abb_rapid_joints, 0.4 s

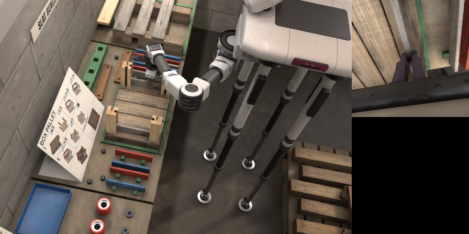R joints -73 101 98 135 87 77 -61, 578 38 121, 0 0 -100, 0 -100 0, 9. Torso joints 683. Base. Camera 413 1268 1583, 0 -59 -81, -98 -17 12
MoveAbsJ [-72.6,101.2,98.1,134.9,87.4,76.6,-61.2], vmax, fine, tool0;
g_MoveTo 8.9;
Set_torso [682.7];
Set_base [0.0,0.0,0.0];

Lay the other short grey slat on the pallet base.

MoveAbsJ [-72.1,100.2,100.6,134.7,90.0,75.5,-61.7], vmax, fine, tool0;
g_MoveTo 0.0;
Set_base [0.0,-0.2,0.0];
